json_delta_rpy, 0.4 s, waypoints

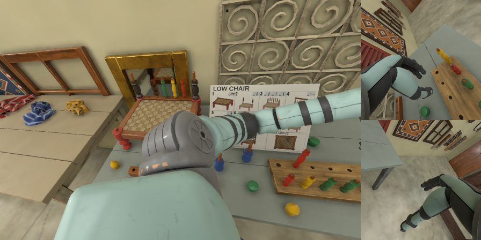R 535 -212 333, -1 0 -100, 100 0 -1, 81, tips 13 -10 103, 18 89 104, 3 90 105. L 616 255 209, 0 0 -100, -98 18 0, 31, tips 12 -17 104, 20 -61 105, 5 -61 105. Base. Head 81 43. Camera 79 83 640, 1 72 -69, 98 -15 -14

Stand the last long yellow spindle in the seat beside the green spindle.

{"right": {"position": {"x": 0.0, "y": -0.4, "z": 0.0}}, "left": {"position": {"x": 69.9, "y": -69.5, "z": -16.3}, "rotation": {"roll": -0.1, "pitch": -0.2, "yaw": -10.3}, "grip": 0.39, "thumb": {"thumb_x": 0.1, "thumb_y": 0.2, "thumb_z": 0.0}, "index": {"index_x": -0.3, "index_y": -0.4, "index_z": -0.1}}}
